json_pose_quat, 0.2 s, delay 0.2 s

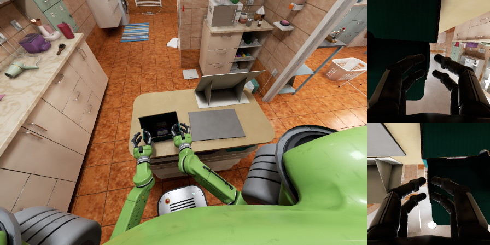R 459 -80 992, 95 -3 -33, 3 100 1, 9, tips 19 -12 146, 18 13 146, -18 12 145, -18 -13 145. L 466 131 979, 99 1 -17, -1 100 -4, 17, tips 19 18 146, 18 -15 146, -18 -16 146, -18 16 146. Base. Head -14 57. Camera 99 -17 1605, 53 -13 -84, -24 -97 0
{"right": {"position": [0.459, -0.080, 0.992], "rotation": [0.581, 0.016, 0.814, -0.005], "gripper": 0.009, "thumb": [0.019, -0.012, 0.146], "index": [0.018, 0.013, 0.146], "middle": [-0.018, 0.012, 0.145], "ring": [-0.018, -0.013, 0.145]}, "left": {"position": [0.466, 0.131, 0.979], "rotation": [0.644, -0.018, 0.765, -0.011], "gripper": 0.017, "thumb": [0.019, 0.018, 0.146], "index": [0.018, -0.015, 0.146], "middle": [-0.018, -0.016, 0.146], "ring": [-0.018, 0.016, 0.146]}, "base": [0.000, 0.000, 0.000], "head": [-0.245, 0.993]}

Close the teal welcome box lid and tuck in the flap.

{"right": {"position": [0.428, -0.096, 1.037], "rotation": [0.461, -0.125, 0.876, -0.066], "gripper": 0.003, "thumb": [0.019, -0.012, 0.147], "index": [0.018, 0.012, 0.147], "middle": [-0.018, 0.012, 0.147], "ring": [-0.018, -0.012, 0.147]}, "left": {"position": [0.454, 0.151, 0.992], "rotation": [0.477, 0.005, 0.879, 0.013], "gripper": 0.023, "thumb": [0.018, 0.019, 0.146], "index": [0.018, -0.019, 0.146], "middle": [-0.018, -0.020, 0.147], "ring": [-0.018, 0.019, 0.146]}}
